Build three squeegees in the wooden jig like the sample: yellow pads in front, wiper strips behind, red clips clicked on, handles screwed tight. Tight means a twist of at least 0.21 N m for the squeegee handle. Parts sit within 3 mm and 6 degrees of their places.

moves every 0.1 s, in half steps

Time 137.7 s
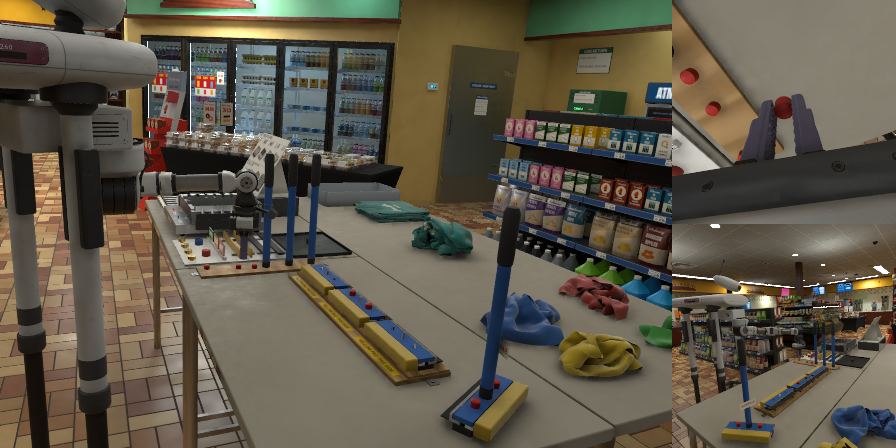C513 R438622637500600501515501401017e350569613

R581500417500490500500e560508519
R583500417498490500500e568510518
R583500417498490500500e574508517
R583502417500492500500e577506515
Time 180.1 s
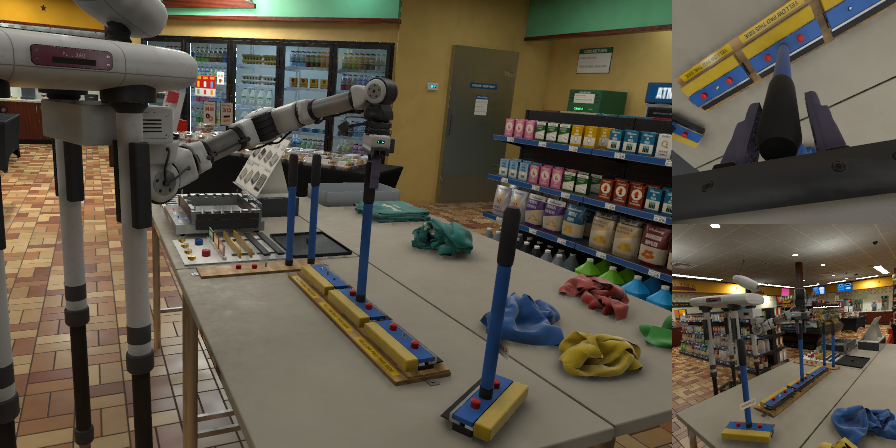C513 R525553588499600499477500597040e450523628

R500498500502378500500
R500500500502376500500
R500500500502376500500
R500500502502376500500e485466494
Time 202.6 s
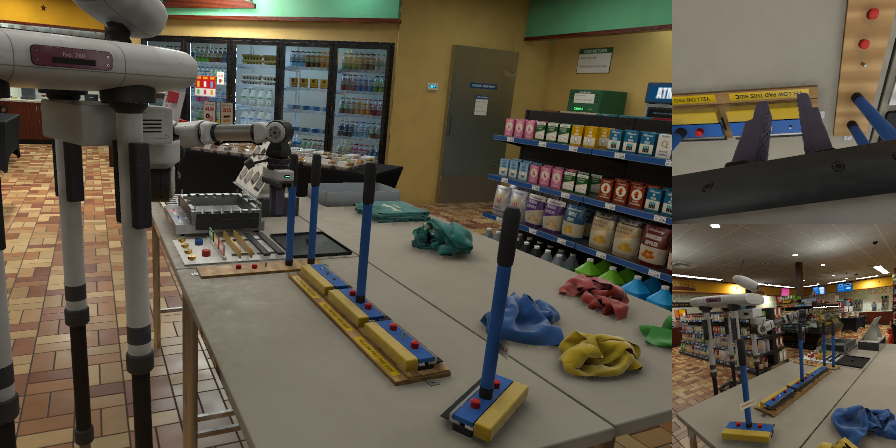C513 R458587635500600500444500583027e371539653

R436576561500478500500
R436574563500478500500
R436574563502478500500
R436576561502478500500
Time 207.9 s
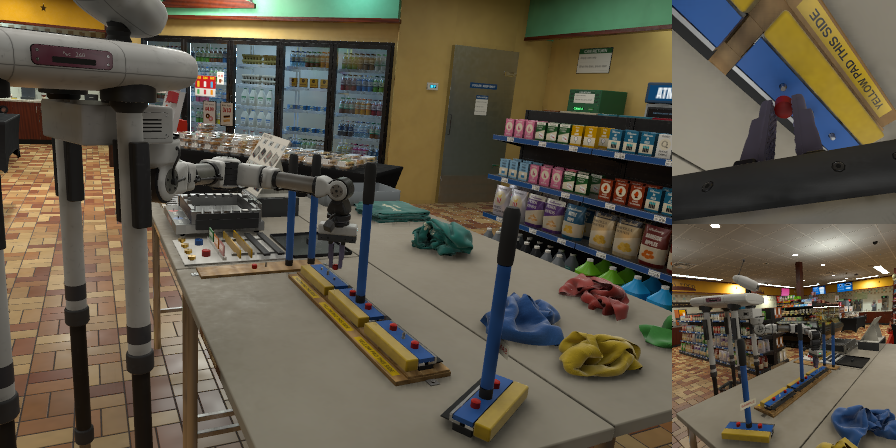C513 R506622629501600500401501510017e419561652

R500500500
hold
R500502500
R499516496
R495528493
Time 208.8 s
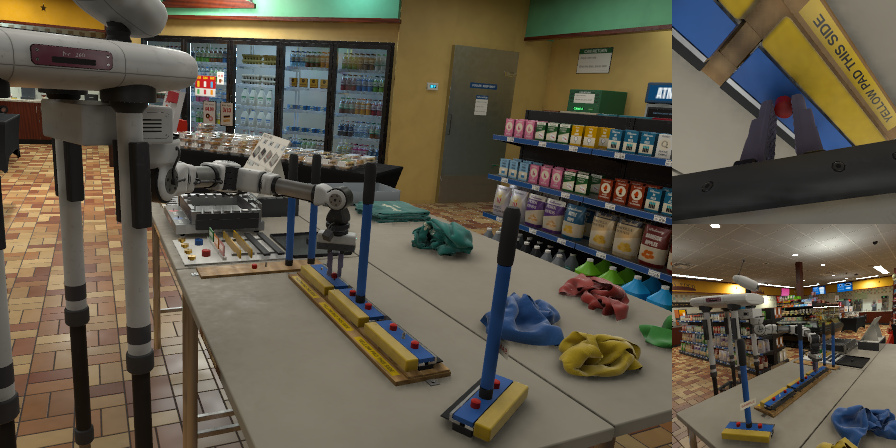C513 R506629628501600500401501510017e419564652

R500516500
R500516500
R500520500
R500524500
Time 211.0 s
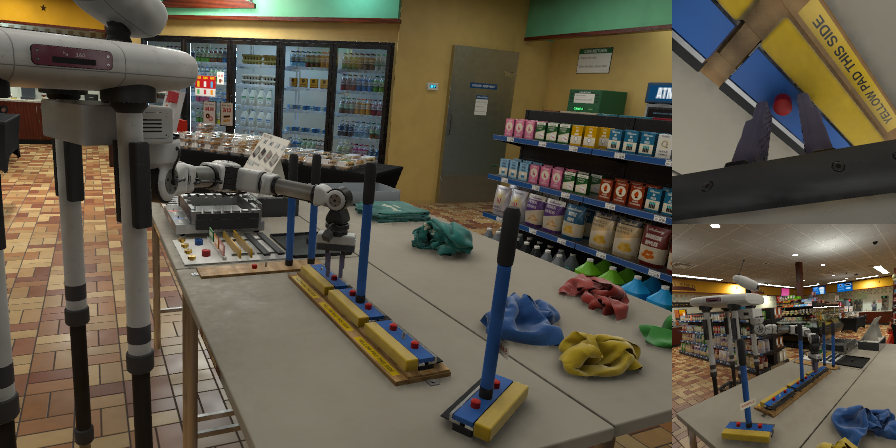C513 R505628629501600500400501509027e419564652

R469466520500478502500
R444474536500460502500
R424484549500446500500e418498518
R415490556500440500500e405504516
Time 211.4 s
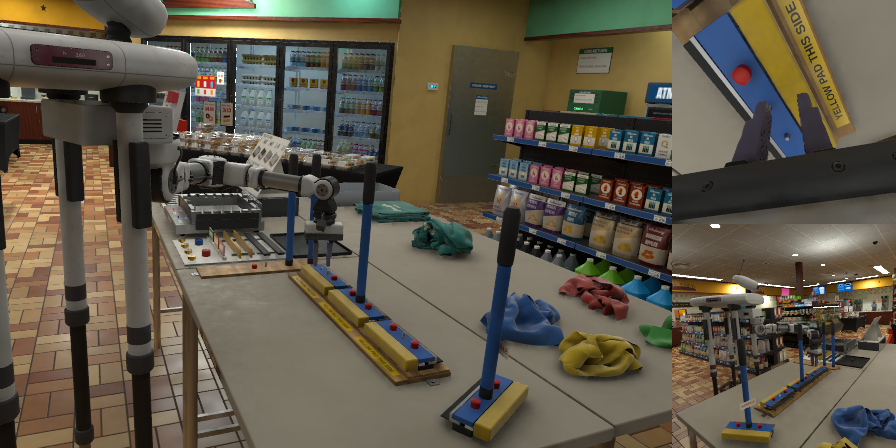C513 R493623636501600500402501480027e408562655

R411496556500438500500e399504511
R411498556500438502500e402502506
R409500557500436502500
R411500558500436502500
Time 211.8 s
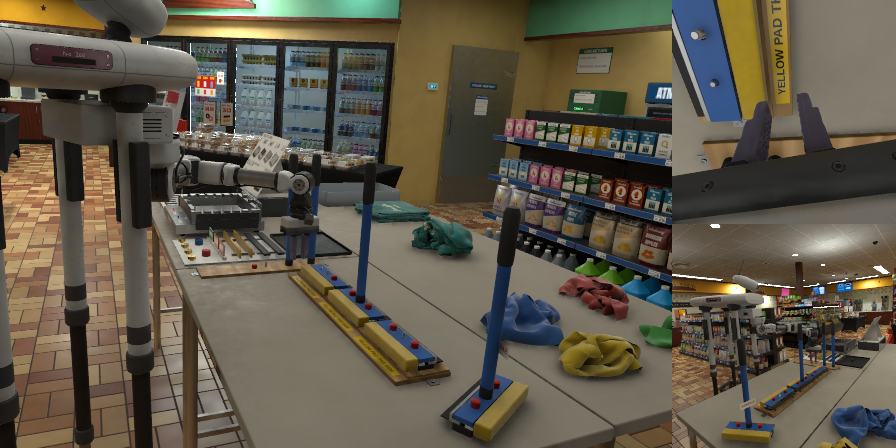C513 R475622648501600500420500440027e388562657

R411500558500438502500
R411500556500438502500
R411502558500436502500
R411502556500438500500e417510476
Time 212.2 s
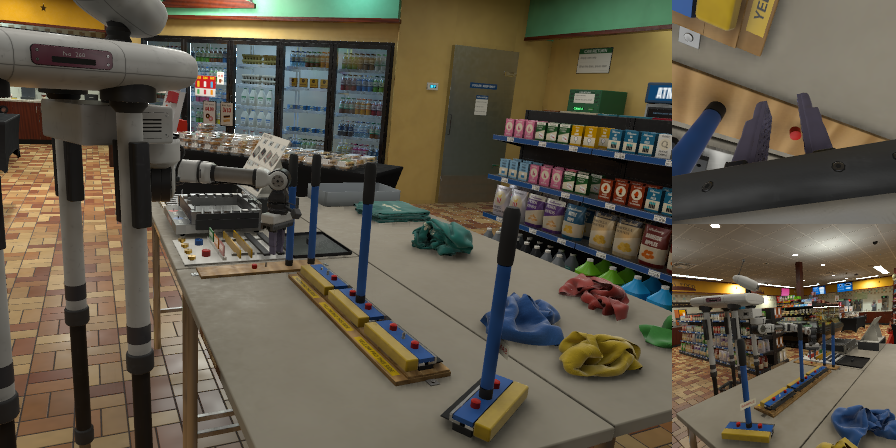C513 R456623659500600500455500411027e369562654

R417506552500442500500
R427510546502450502500
R444518534502462502500
R462518525500474502500
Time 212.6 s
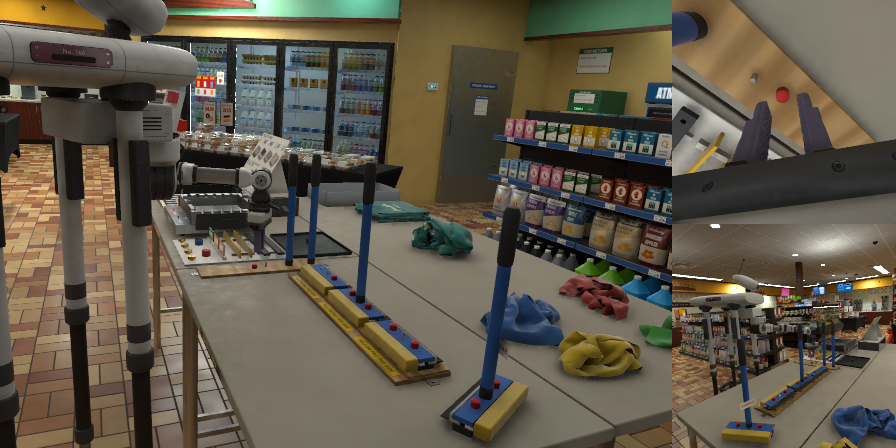C513 R443625667500600500485500401027e356564649

R480514511500486500500
R493506505
hold
hold
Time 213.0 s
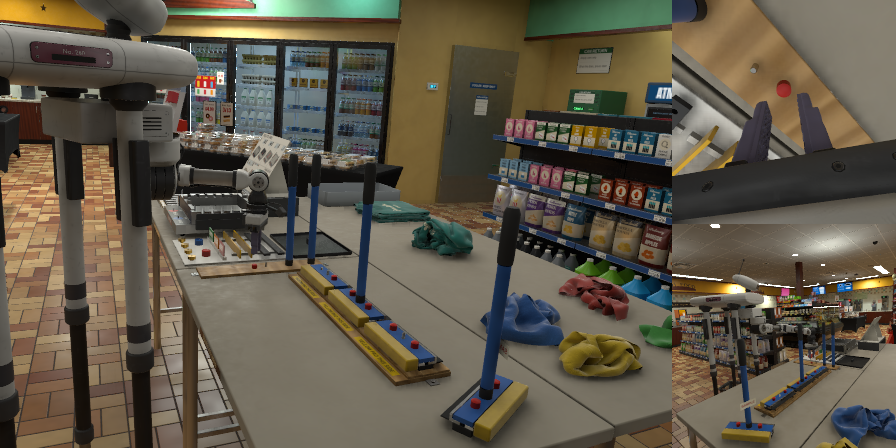C513 R441626668500600500489500401027e354565648

R498516500
R496532501
R496546501
R498552500
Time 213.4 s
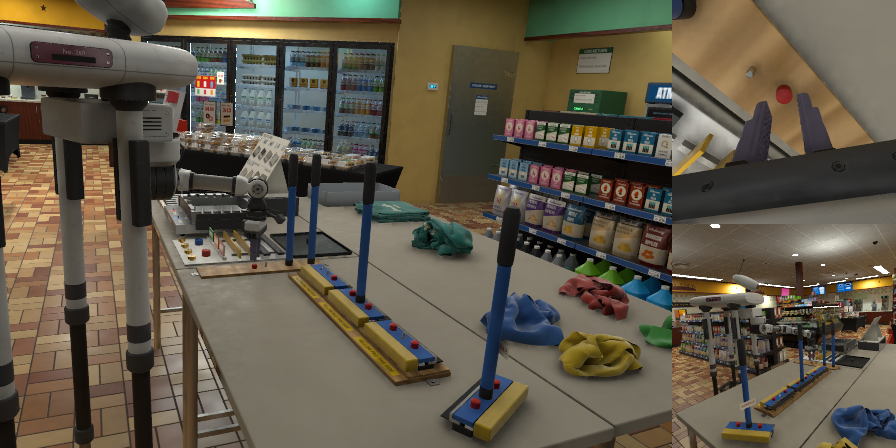C513 R440633669500600500489500401027e354567648

R500546500
R500532498
R500516500
hold
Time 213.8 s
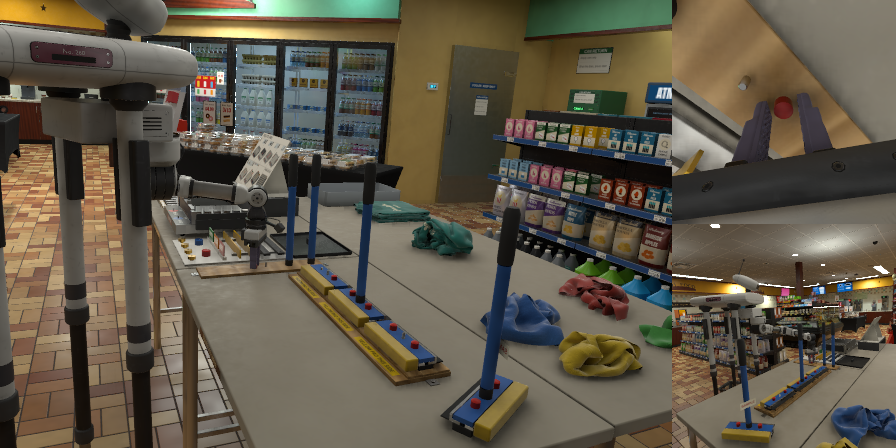C513 R440639669500600500489500401027e354570647

hold
R500500500500500500473
hold
hold
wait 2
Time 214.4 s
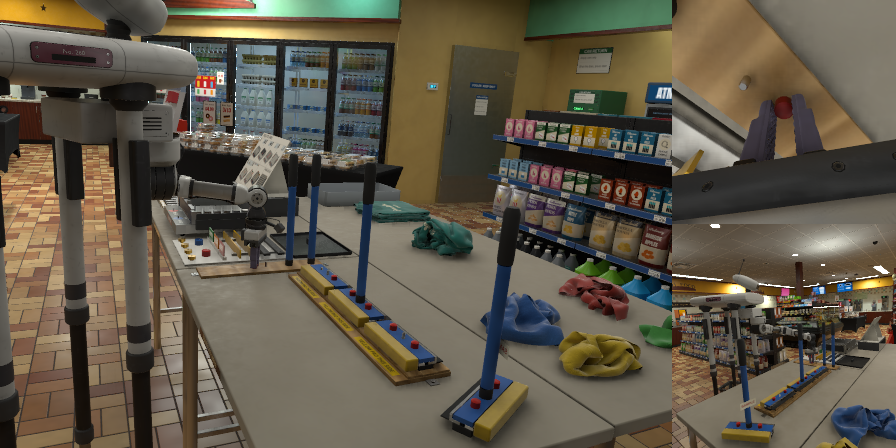C513 R440639669500600500489500401017e354571647

hold
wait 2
R500480500
R502458500500498500500
R513436496500490500500
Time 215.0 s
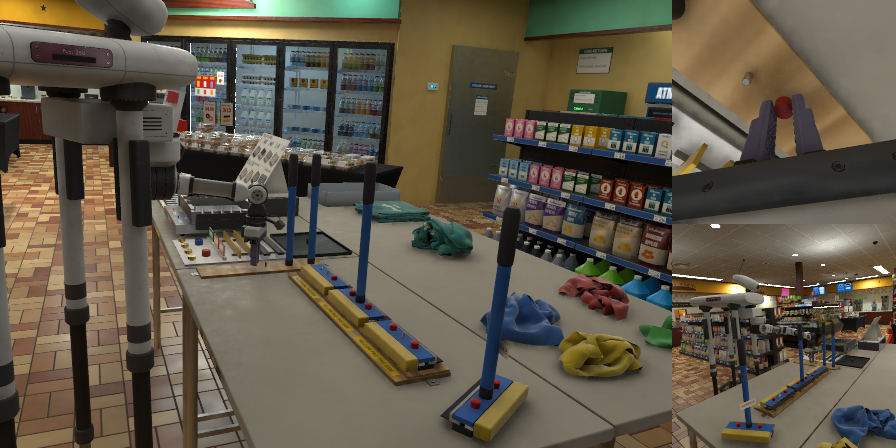C513 R440635669500600500490500401017e354568647

R528430490500478500500
R549440481500460500500
R568458476500444500500e557498523
R581478472500434502500
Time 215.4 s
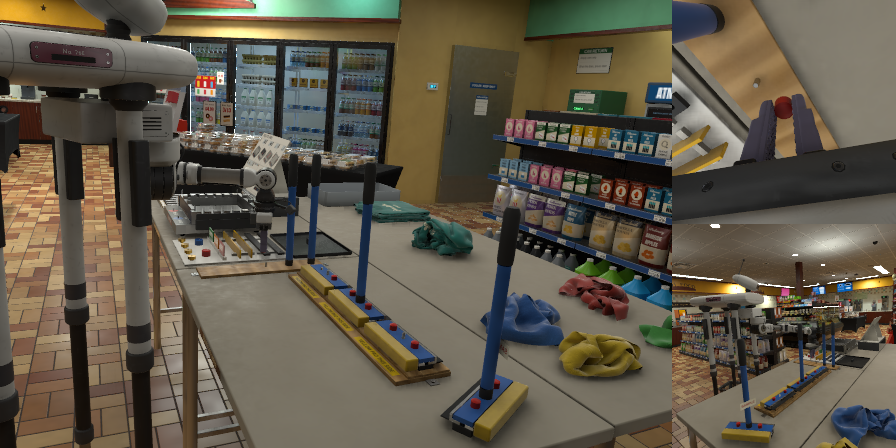C513 R449623665500600500515500401017e361564651

R583492470500432502500
R582498468500432500500
R581500470502434500500
R581500470502434500500
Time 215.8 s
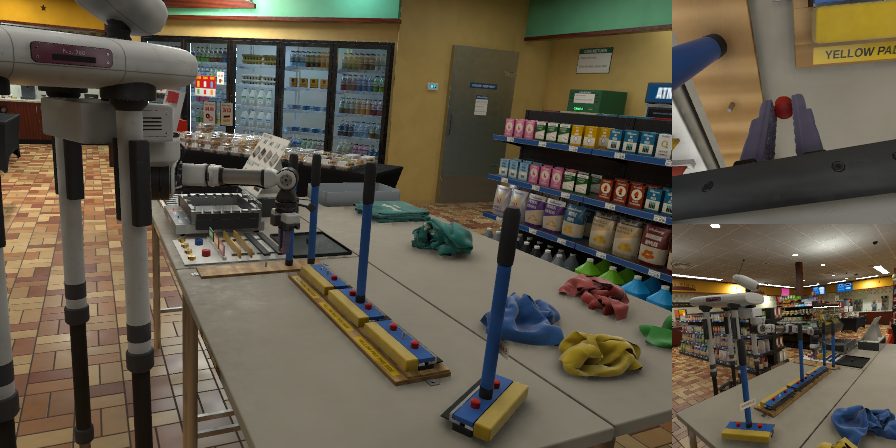C513 R466622659500600500559500419017e377566655

R581502470502432500500
R581502470500432498500
R581500470500434498500
R577500471502438500500
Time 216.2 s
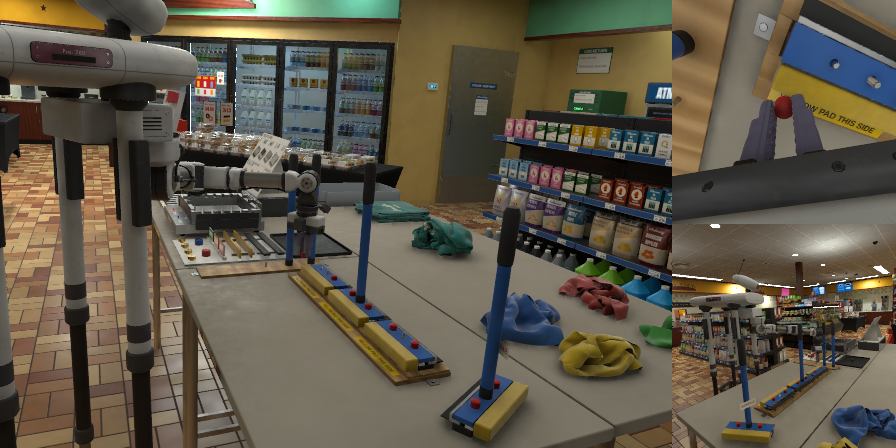C513 R483622653500600499589500455017e394567656

R569502474502442500500
R554506480502454500500
R539506485500466500500
R522504491500482500500
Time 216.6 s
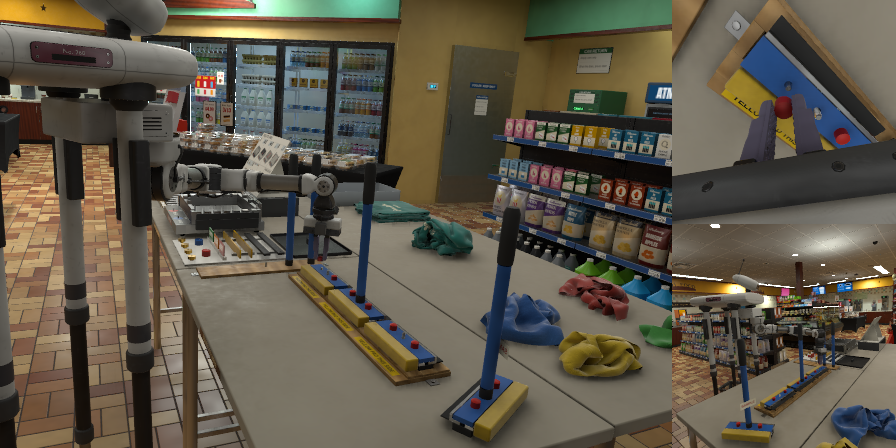C513 R495623649500600500599500487017e406568655

R508502497
hold
hold
hold
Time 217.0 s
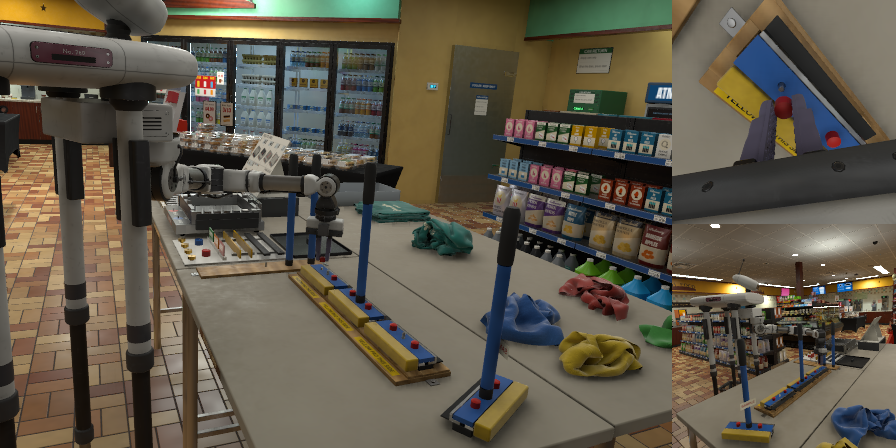C513 R496623649500600500599500490017e407568655

R499514506
R498526512
R499530510
R499524506
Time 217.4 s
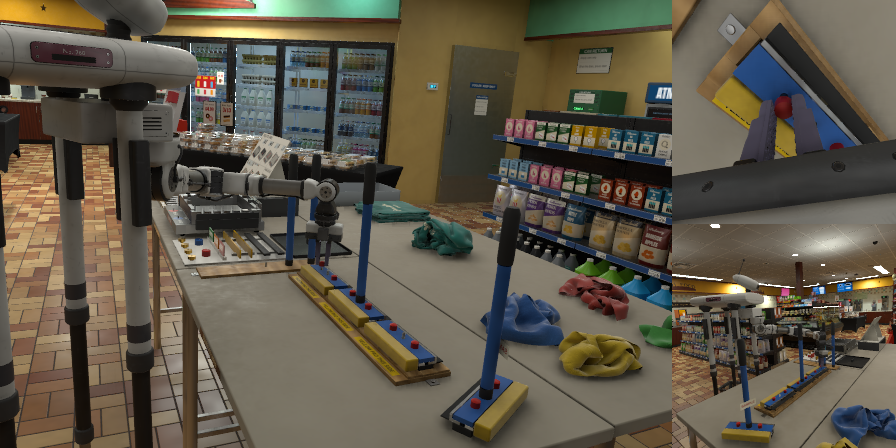C513 R496628650500600500599500489017e406570654

R500518502
R500516500
R500516498
R500516500
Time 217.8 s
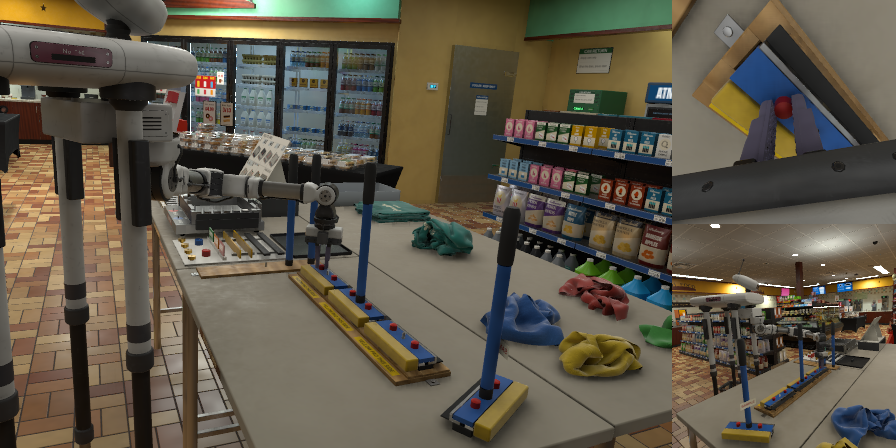C513 R496630650500600500599500489017e406571654

R500522500
R500526500e501520496
R500526498
hold
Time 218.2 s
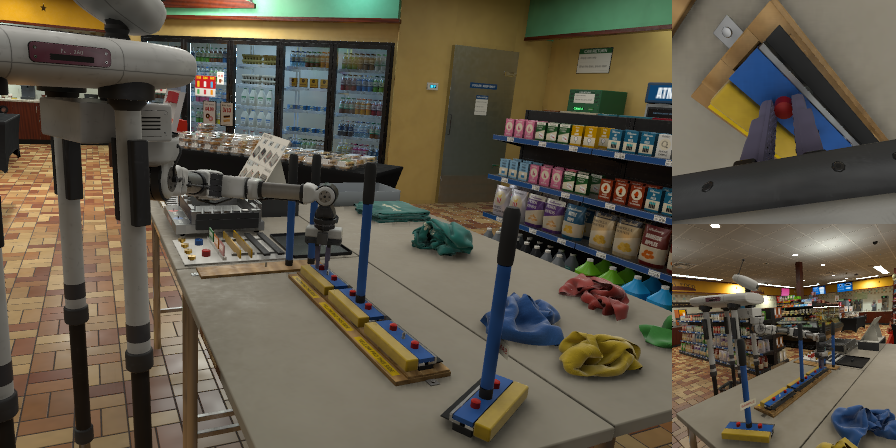C513 R496630650500600500599500489017e406572654

hold
R500514500
R500504500
R500498500
R500494500
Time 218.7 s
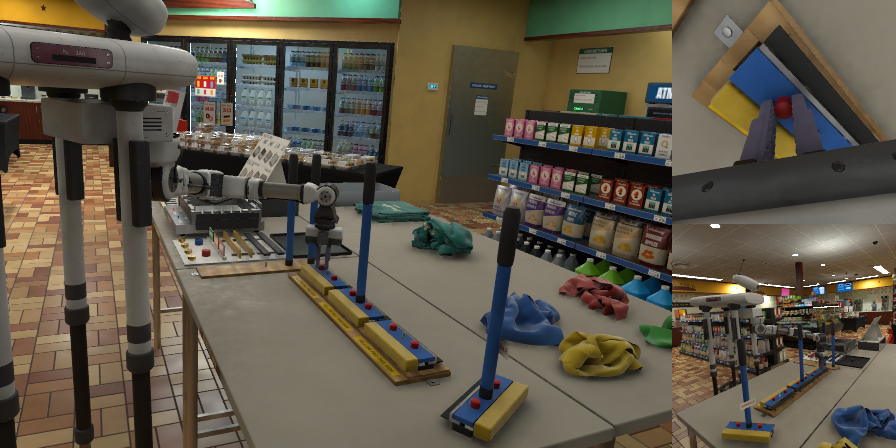C513 R496630650500600500599500489017e406572654

hold
R500494500
hold
hold
R500502500500500500510
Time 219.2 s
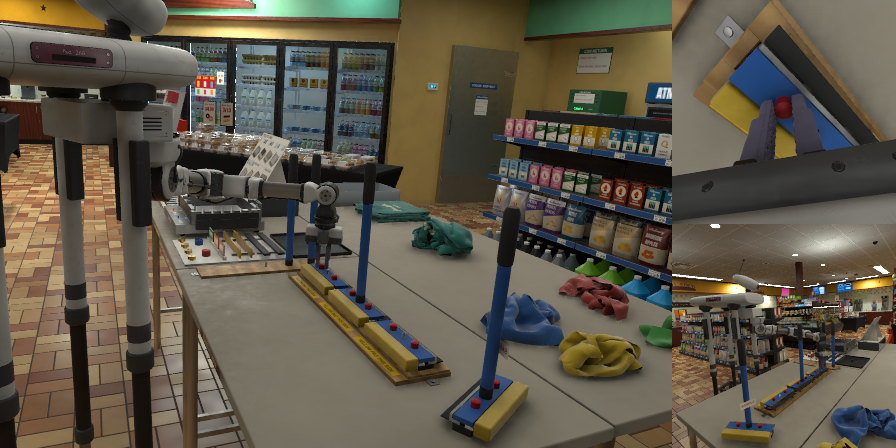C513 R496629650500600500599500489017e406572654

R500504500
R500504498
hold
hold
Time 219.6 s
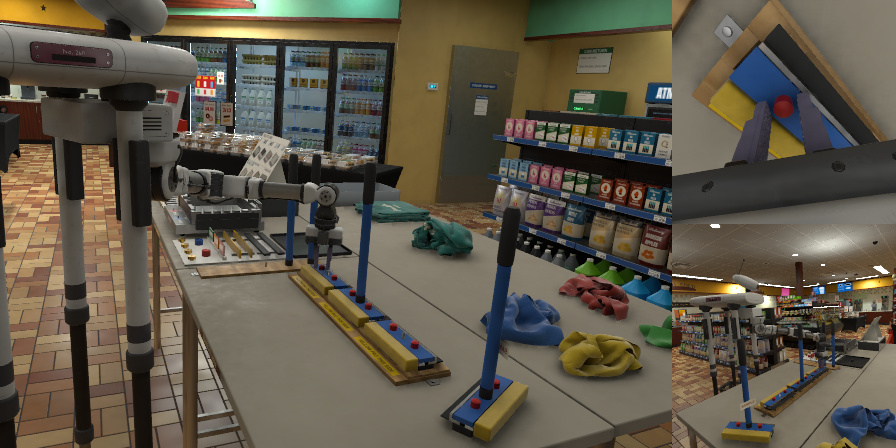C513 R496630650500600500599500489027e407572654

R500498500
R500482502
R500462502500500500519
R499438506500498500500
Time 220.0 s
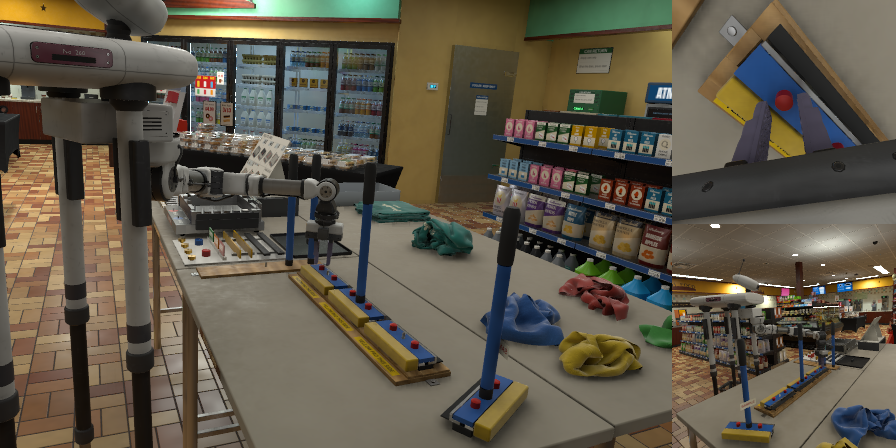C513 R496625651500600500599500489027e407570654

R499422510498494500500
R495406518500492500500
R495396519500490500500
R495390521500490500500
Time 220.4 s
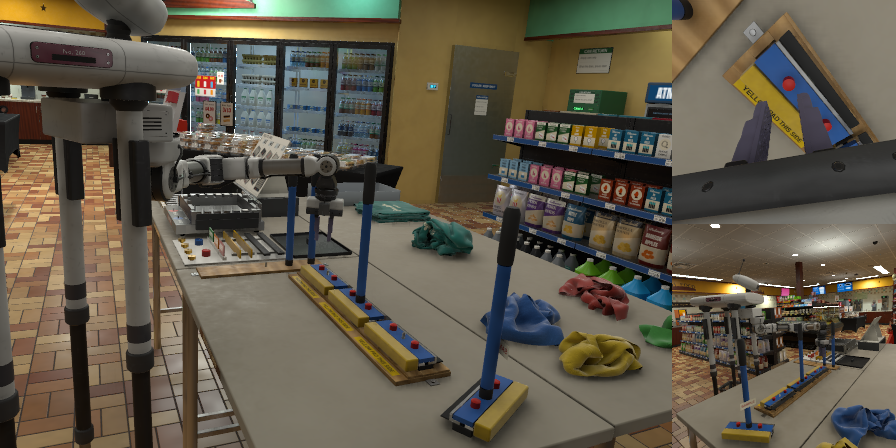C513 R495605654500600500600500495027e406561656

R497390522500490500500
R497392522500490500500e500410498
R495392521500490500500e497392493
R493390521500490500500e496400489
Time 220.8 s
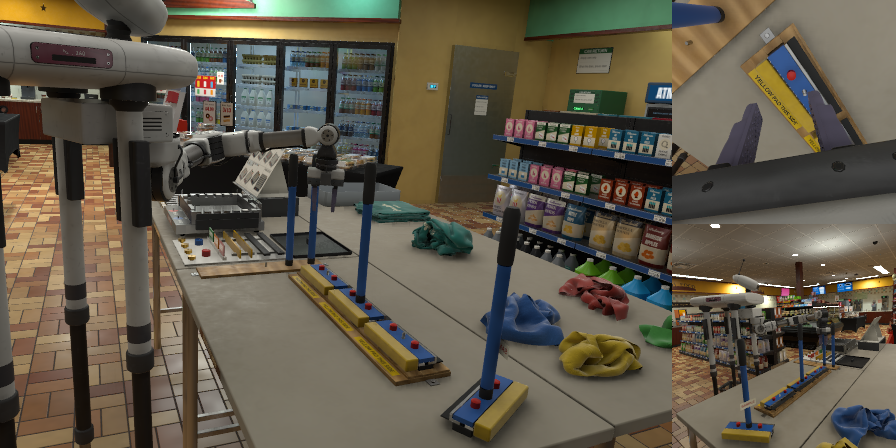C513 R494583658500600500600500502046e406544655

R495390521500490500500e501402482
R496392526500488500500e503416480
R493394531500486500500
R490400541500484500500
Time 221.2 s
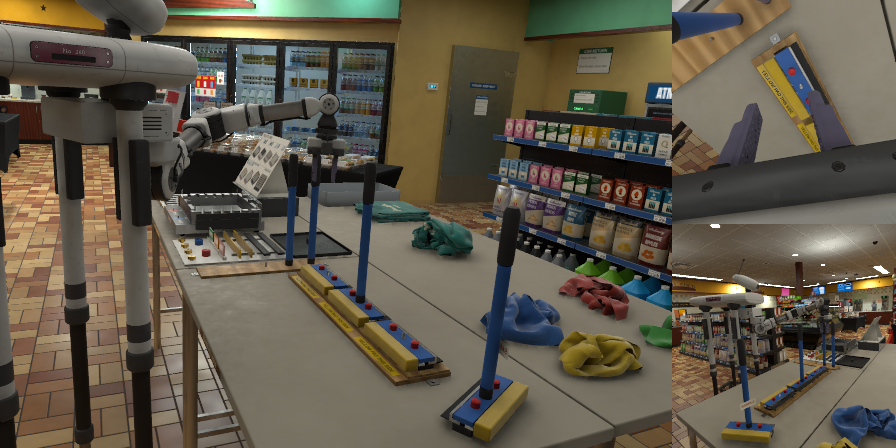C513 R492561663500600500599500511046e406527652

R488406553500482500500
R486418569500476500500
R482432580500474500500
R479454586500472500500
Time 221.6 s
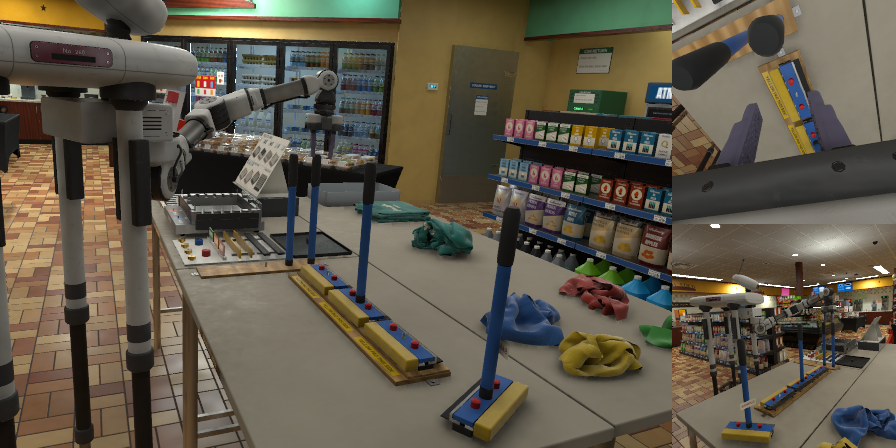C513 R489545677501600499596499527046e410519648

R480472582500474502500
R484486568502478502500
R488494551502484500500
R494500529502492500500
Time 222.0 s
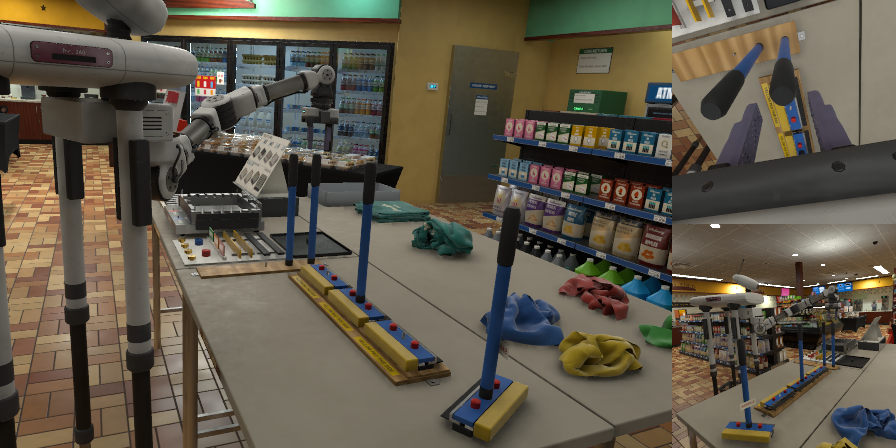C513 R486542690501600499591500540046e415517646

hold
hold
hold
R501514496502500498500
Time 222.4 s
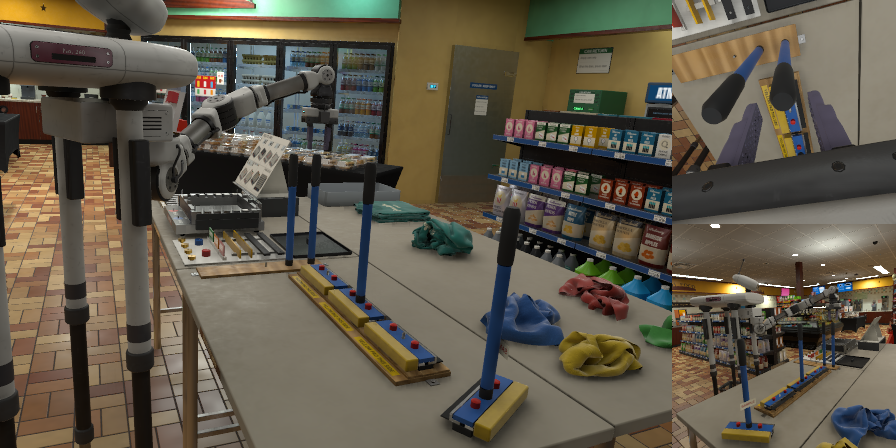C513 R486542690500600500591500541046e416518646

R499530494503500496500
R499550494
R500560498
R502566500
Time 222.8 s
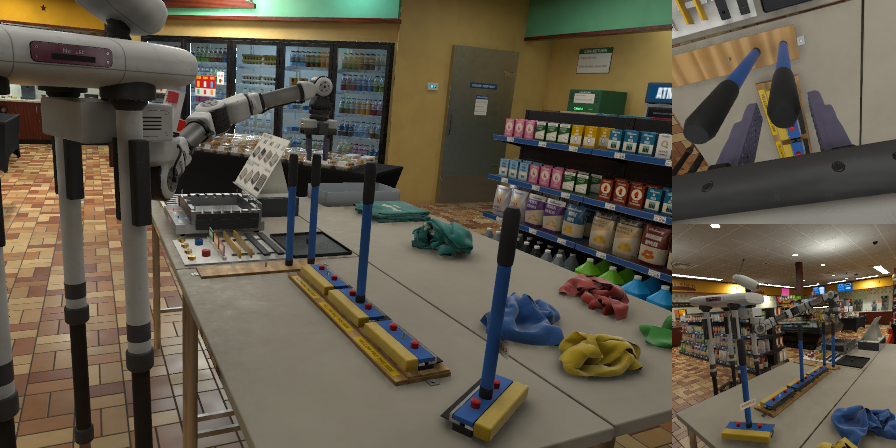C513 R486553690502600501591498541046e410521649

R502560500
R500546500
R500532500
R500516500
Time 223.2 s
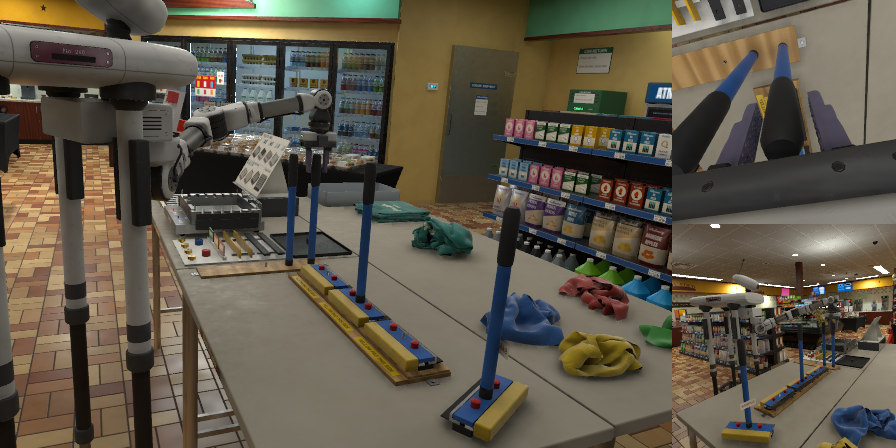C513 R486561690502600501591498541046e407526651

R500506500
hold
R500500500500500500460
R500500500500500500460
R500500500500500500460
hold
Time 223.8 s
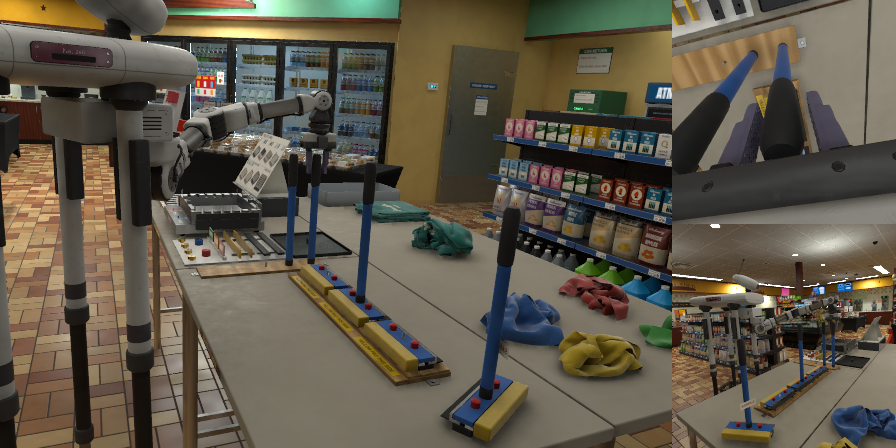C513 R486562690502600501591498541036e407526651

R500500500500500500464
hold
hold
hold
R500480500
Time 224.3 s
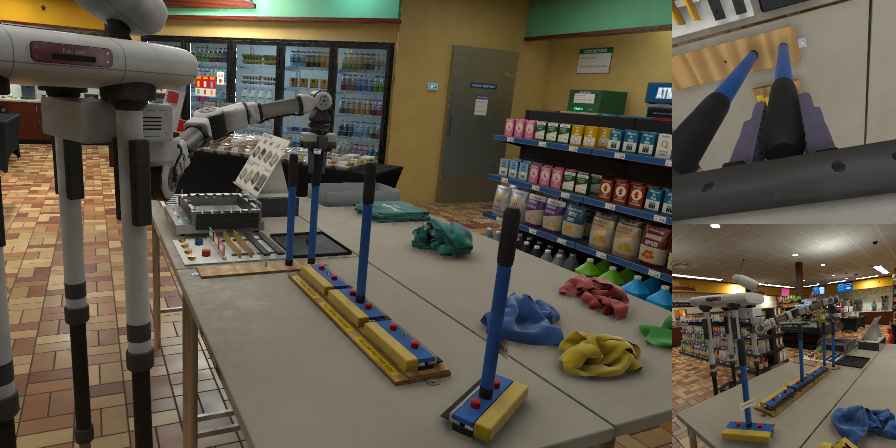C513 R486561690501600501591498541029e407526651

R500458498
R503438490502498500500
R507436477500494500500
R516448446500486500500
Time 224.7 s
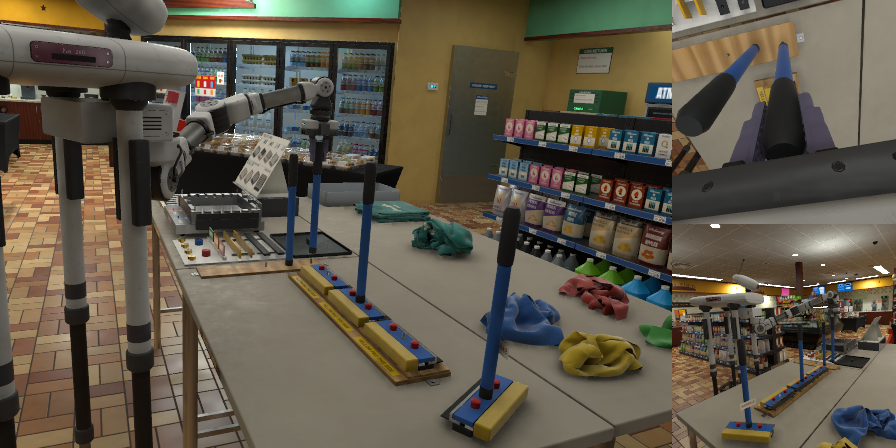C513 R487550687502600501590498543029e410521649

R524466417500480500500
R530480395500476500500
R531490389500472502500
R533496386500472502500
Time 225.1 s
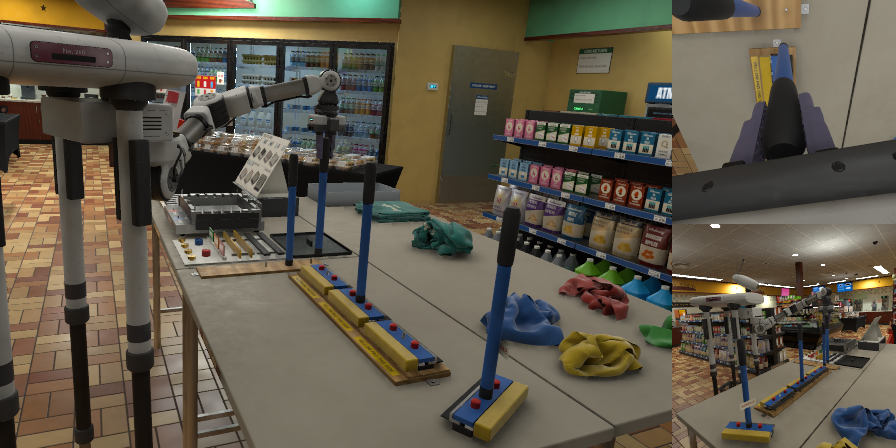C513 R493546665501600501581499559029e409516647

R533498386498472500500
R532498392498474500500e520488489
R528498403498476500500e524492489
R524498423500482502500
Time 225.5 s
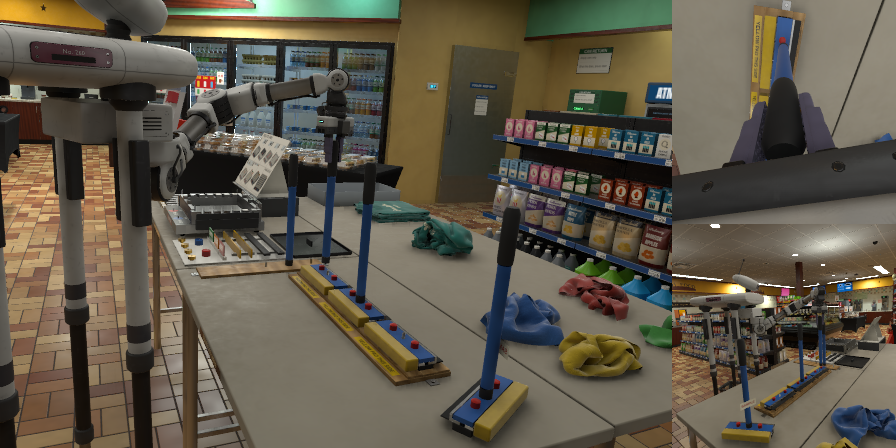C513 R500546644501600501569499572029e413514645

R516498444500488500500
R509500469500494500500
hold
R500500500
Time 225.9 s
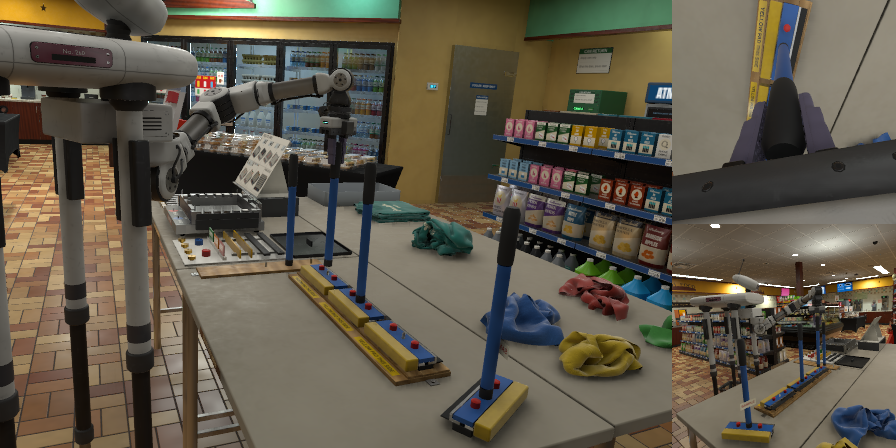C513 R501546639500600501566499575029e415512643

hold
hold
R500502498
R503506496
R503512496
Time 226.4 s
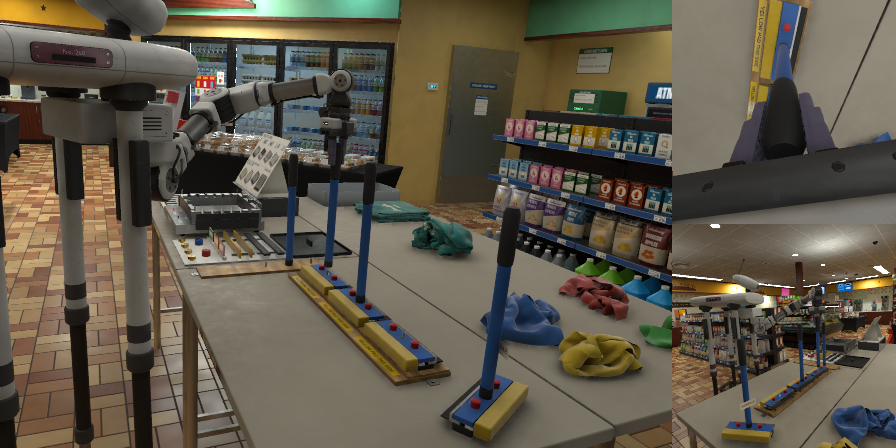C513 R501547638500600501566499575029e415513644

R502514498
R500510500
hold
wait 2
R498502500
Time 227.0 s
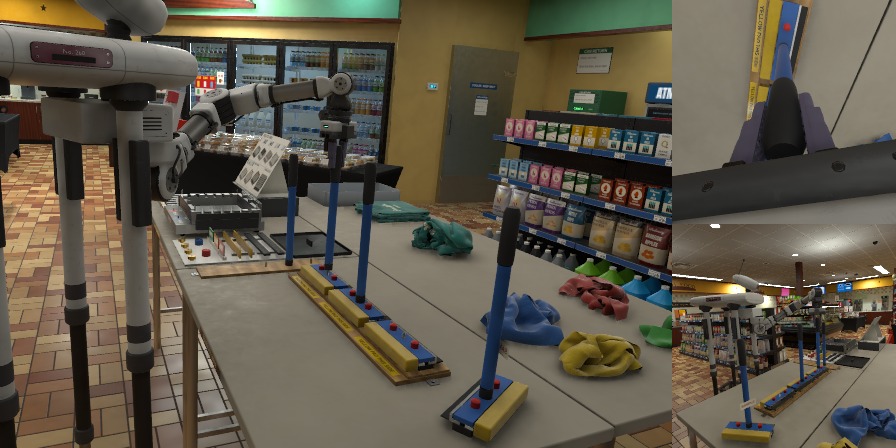C513 R502549638500600501567499575029e415513644

R498504500
R500508500
R500512500
R500516500
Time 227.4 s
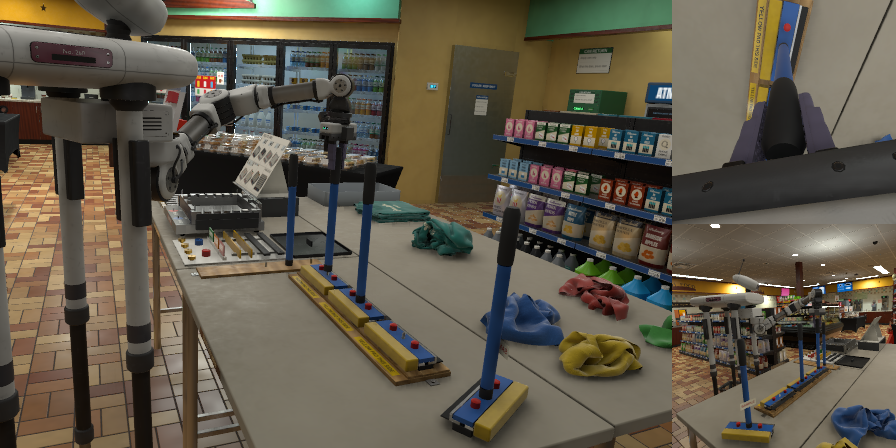C513 R501551638500600501566499575029e414514644

R500516500
hold
hold
hold
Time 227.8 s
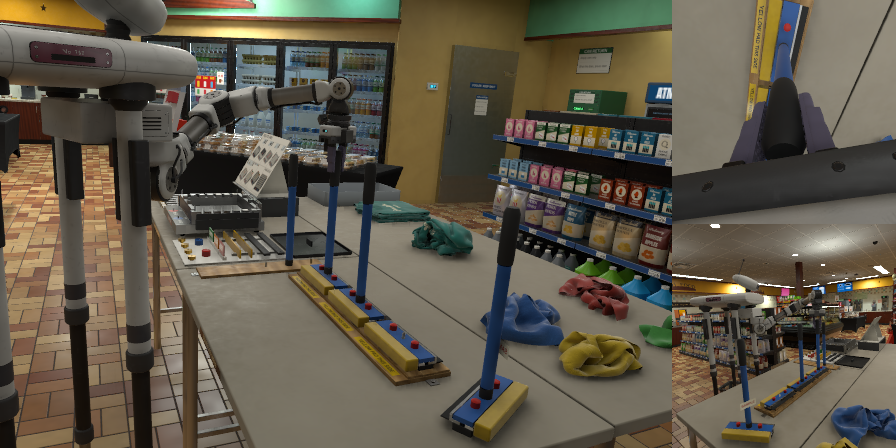C513 R501552639500600501566499575029e414515645

R500504498500548502500
R502504500498596502500
R502506500498622502500
R502506500498624502500
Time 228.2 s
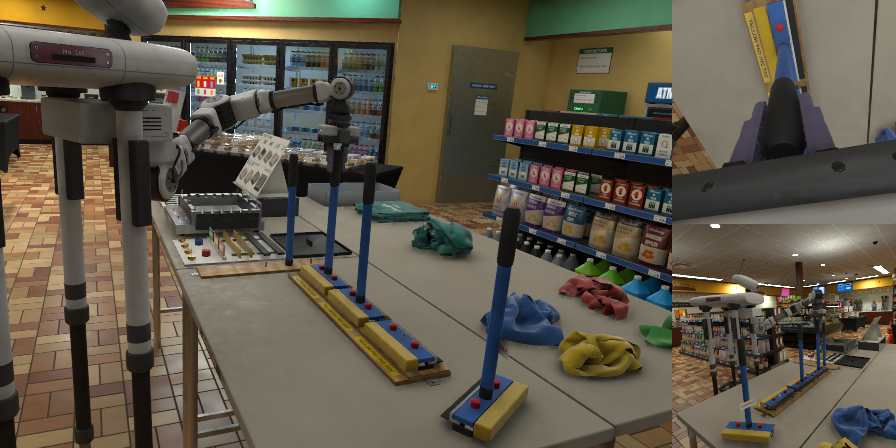C513 R502552639500600500595500532029e415518646

R500504500498626500500
R502506500498626502500
R502506500498626502500e506512503
R500506500498626500500
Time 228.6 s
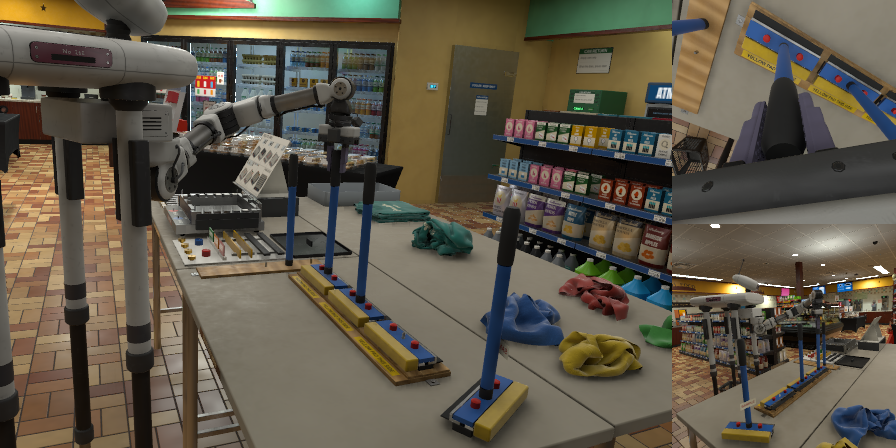C513 R502552639500600500585500448029e417522647

R500506500498626500500
R500506500498624500500e500500500
R502506500498624500500
R500506498498626500500e500502500
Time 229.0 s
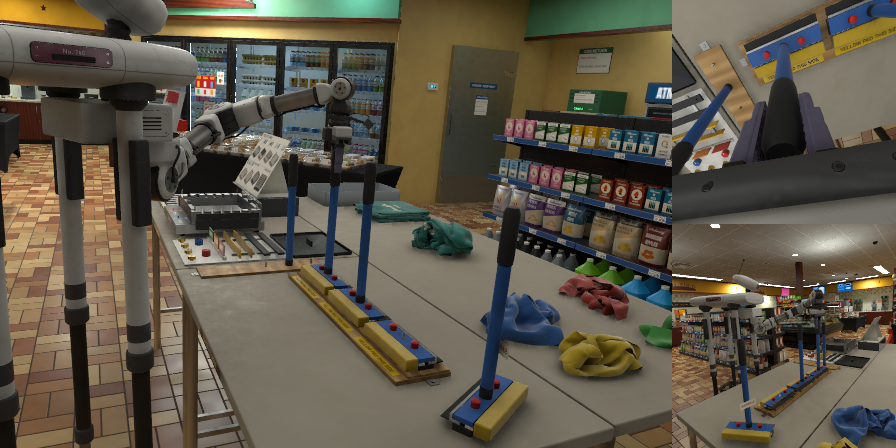C513 R501552639500600500516500401029e417523648

R502506498498626500500e500500500
R502506500498626500500
R502506500498626500500e498496500
R502506498498626500500e496498499
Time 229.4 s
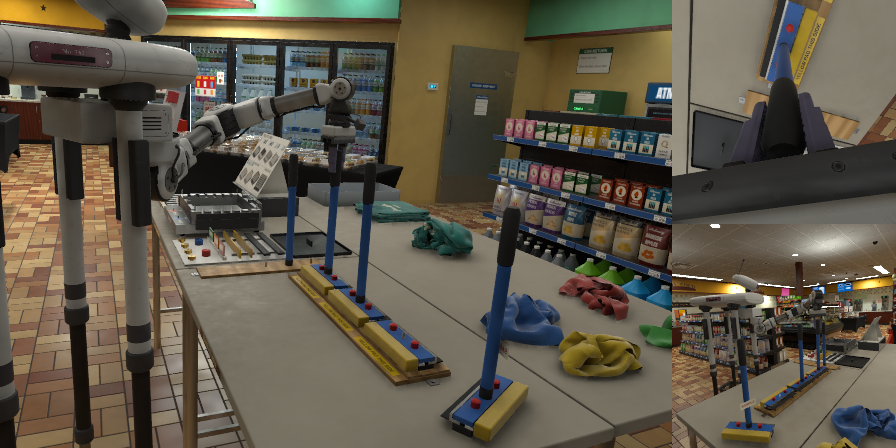C513 R501552639500600500434500425029e417523648

R500506498498624500500
R502506498498626500500e500502500
R502506500498626500500
R502506498498626500500e502508502
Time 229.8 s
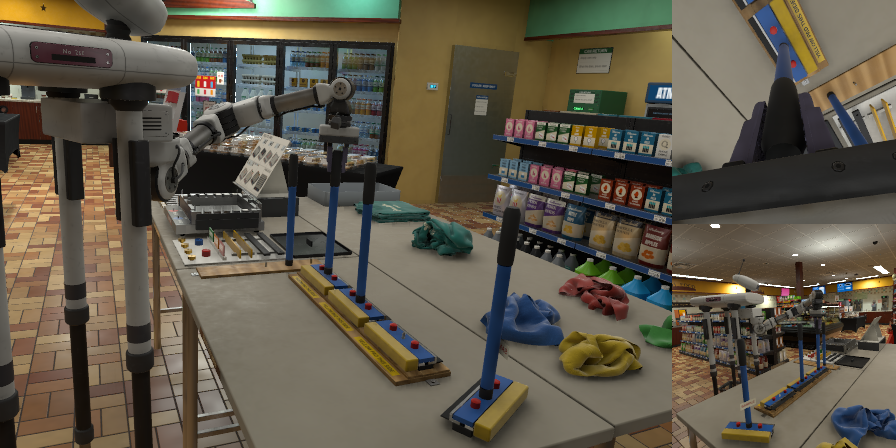C513 R501552639500600500400500502029e417523648

R502506498498626500500e498498500
R502506498498626500500
R500506498498624500500
R500506498498618500500e504510503
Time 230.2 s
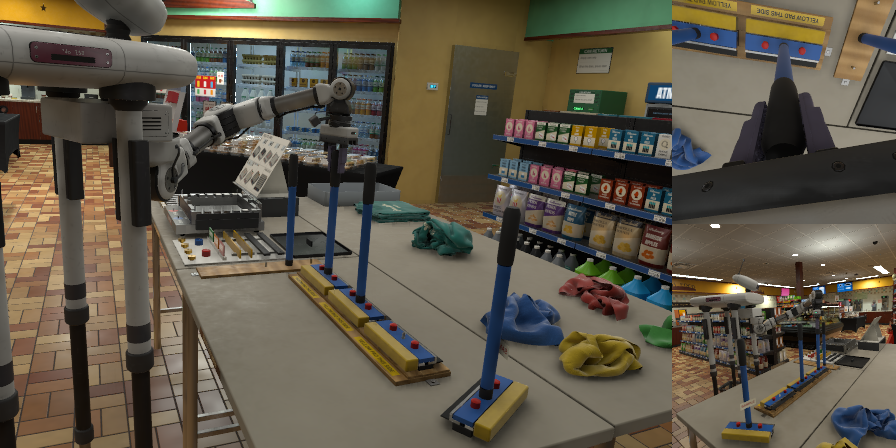C513 R502552639500600500437500577029e418524648

R500506500498578500500
hold
hold
R502504500500502502500
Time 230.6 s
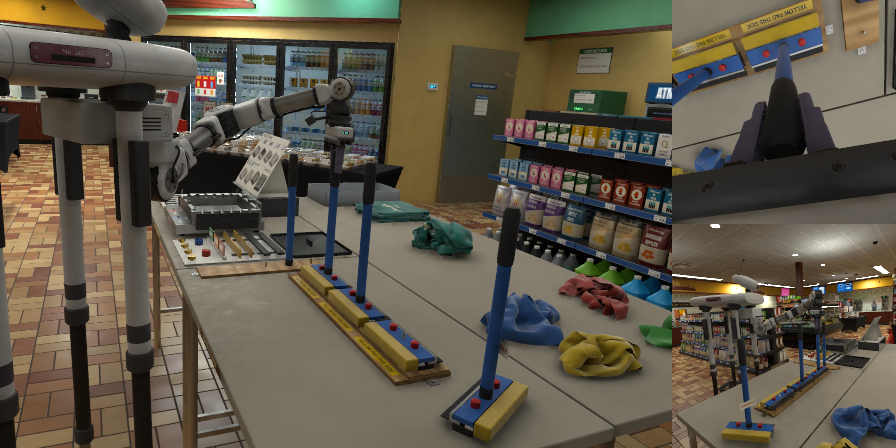C513 R501552639500600500466500594029e417525648

hold
hold
R500506498500500500511
hold
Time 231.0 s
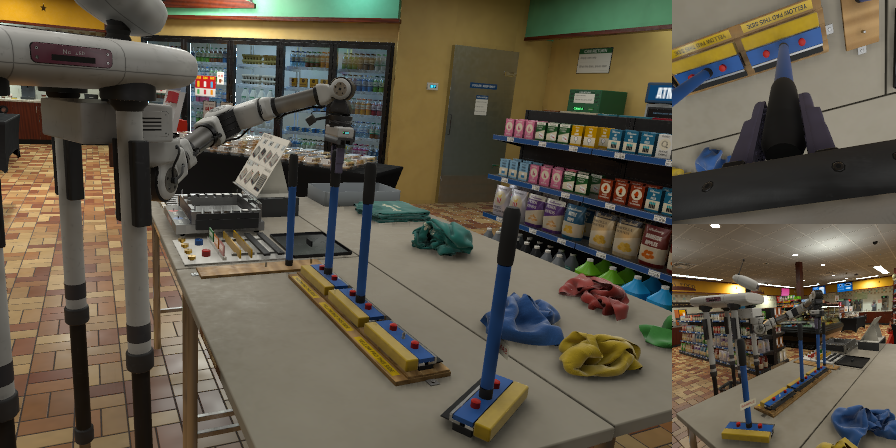C513 R502552639500600500467500594029e418525648

hold
hold
R500502500
hold
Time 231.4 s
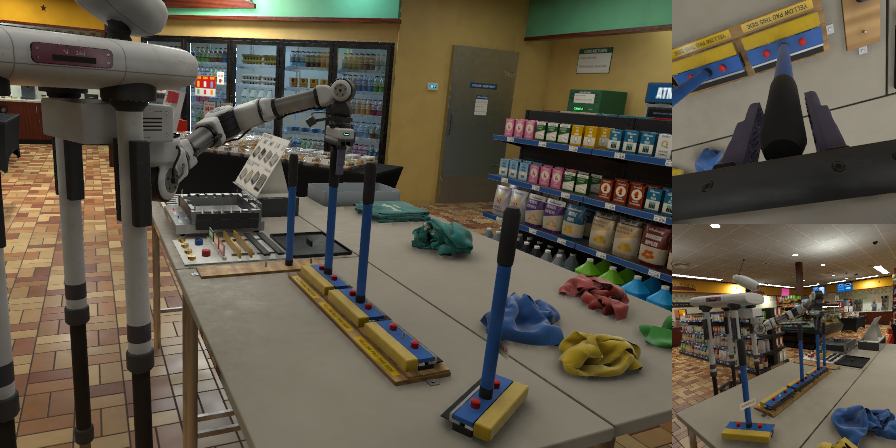C513 R502553639500600500467500594040e418525648

R498498500500492500500
R500496500500452500500
R500496500502408500500
R500496502502382500500
